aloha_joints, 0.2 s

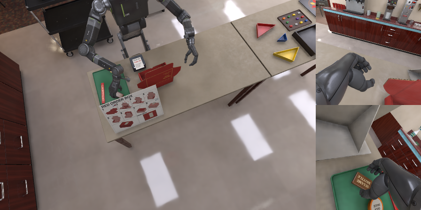R joints 48 45 -59 88 24 -86 90, 531 -357 52, 0 0 -100, 61 -80 0, 61, tips 15 9 125, 21 85 125, 4 85 125, -12 85 121, -28 87 109. L joints 33 39 -21 98 39 -59 70, 599 245 206, 35 -61 -71, -87 -49 0, 28, tips 15 -25 124, 21 -68 125, 4 -68 125, -12 -68 121, -28 -71 109. Torso joints 350. Base. Camera 1213 -251 1309, -33 11 -94, 41 91 -3
[0.582, 0.674, -0.367, 1.716, 0.677, -1.035, 1.217, 0.29, 0.015, -0.025, 0.124, 0.021, -0.068, 0.125, 0.004, -0.068, 0.125, -0.012, -0.068, 0.121, -0.028, -0.071, 0.109, 0.836, 0.787, -1.032, 1.532, 0.427, -1.509, 1.575, 0.64, 0.015, 0.009, 0.125, 0.021, 0.085, 0.125, 0.004, 0.085, 0.125, -0.012, 0.085, 0.121, -0.028, 0.087, 0.109, 0.350, 0.000, 0.000, 0.000]

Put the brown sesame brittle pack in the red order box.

[0.582, 0.674, -0.366, 1.717, 0.677, -1.035, 1.217, 0.29, 0.015, -0.025, 0.124, 0.021, -0.068, 0.125, 0.004, -0.068, 0.125, -0.012, -0.068, 0.121, -0.028, -0.070, 0.109, 0.804, 0.766, -1.040, 1.487, 0.397, -1.460, 1.589, 0.63, 0.015, 0.009, 0.125, 0.021, 0.085, 0.125, 0.004, 0.085, 0.125, -0.012, 0.085, 0.121, -0.028, 0.088, 0.109, 0.350, 0.000, 0.000, 0.000]
